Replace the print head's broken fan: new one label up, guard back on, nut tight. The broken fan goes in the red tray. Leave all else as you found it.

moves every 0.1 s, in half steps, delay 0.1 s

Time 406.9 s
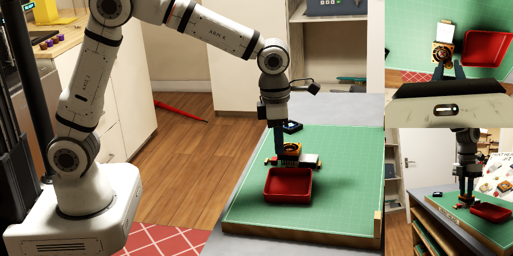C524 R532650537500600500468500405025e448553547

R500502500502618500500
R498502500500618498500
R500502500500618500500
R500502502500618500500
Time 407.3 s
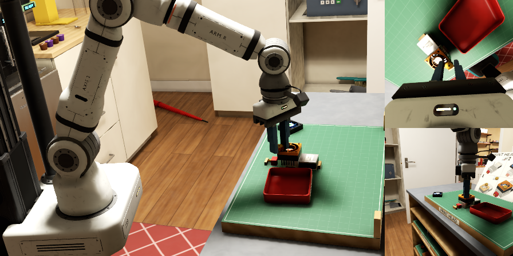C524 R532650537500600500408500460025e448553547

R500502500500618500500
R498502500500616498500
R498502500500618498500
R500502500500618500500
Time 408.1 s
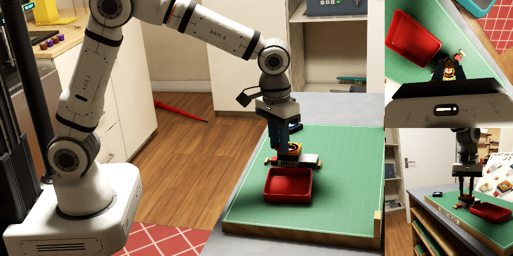C524 R532650537500600500469500595025e448553547

hold
hold
R498502500500500500475
hold
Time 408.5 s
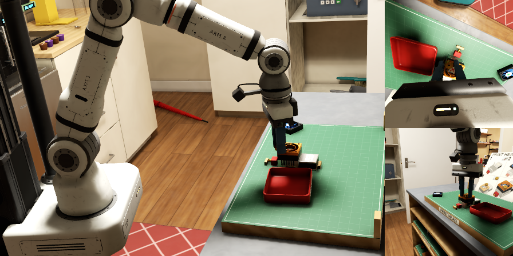C524 R532650537500600500490500599025e448553547

hold
R500502500
hold
hold
R500502500500454500500
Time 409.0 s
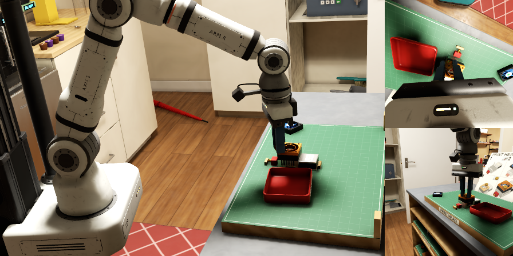C524 R532650537500600500490500599018e448553547

R500502500500406500500
R500502500500384500500
R500502500500382500500
R500502500500382500500
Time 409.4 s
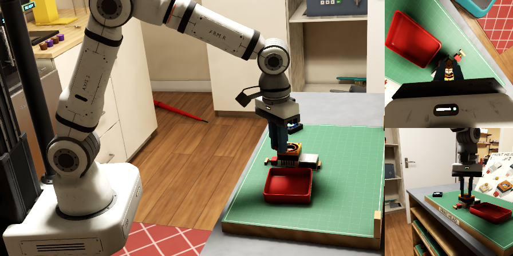C524 R532650537500600500434500575018e448553547

R500502500500382500500
R500502500500382500500
R500502500500382500500
R500502500500382500500
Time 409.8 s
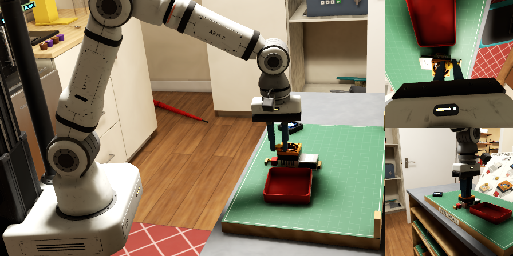C524 R532650537500600500400500501018e448553547

R500502500500382500500
R500502500500382500500
R500502500498382500500
R500502500498382500500
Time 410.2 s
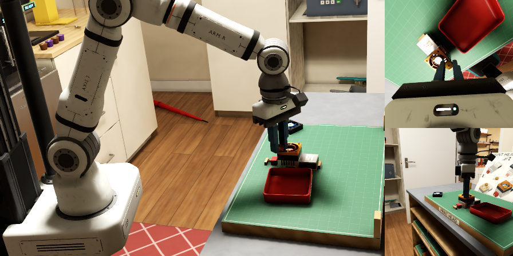C524 R532650537500600501432501427018e448553547

R500502500498382500500
R500502500500382502500
R500502500500382502500
R500502500498382500500
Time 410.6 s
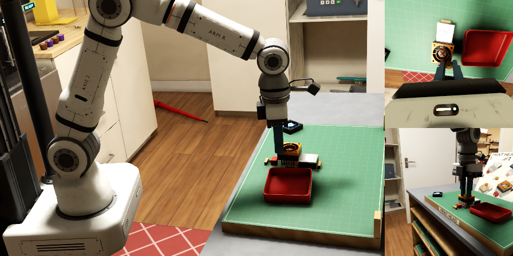C524 R532650537500600500509500400018e448553547

R500502500498382500500
R500502500500382500500
R500502500500382500500
R500502500500382500500
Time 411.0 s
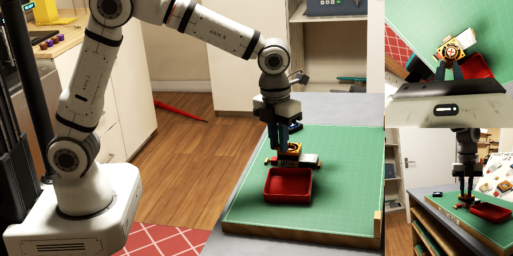C524 R532650537500600501580501439018e448553547

R500502500498382500500
R500502500500382500500
R500502500500382500500
R500502500500382500500
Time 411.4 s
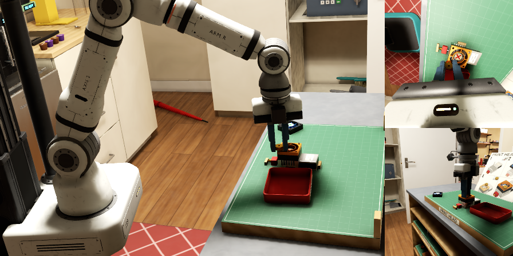C524 R532650537500600500598500518018e448553547

R500502500500382500500
R500502500500382500500
R500502500500390500510
R500502500500428500507
